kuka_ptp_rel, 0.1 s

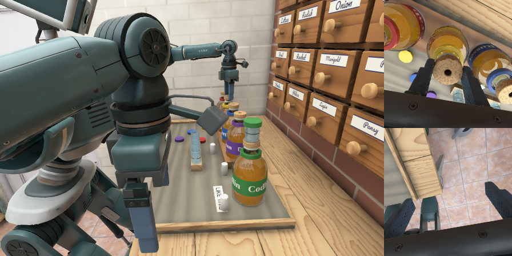R joints 118 80 -96 130 -72 104 -129, 310 -318 234, 0 0 -100, 0 -100 0, 110. L joints 112 52 -108 74 -78 93 -149, 531 381 215, 1 1 -100, 18 -98 -1, 42. Torso joints 336. Base. Camera 371 -546 443, -2 93 -38, 100 0 -5

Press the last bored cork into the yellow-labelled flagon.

R: PTP_REL {A1 -0.03, A2 -0.05, A3 -0.02, A4 -0.06, A5 -0.02, A6 -0.02, A7 -0.01}
L: PTP_REL {A1 -0.11, A2 -0.03, A3 -0.02, A4 -0.04, A5 -0.01, A6 -0.09, A7 -0.01}
L: GRIP(32.6)
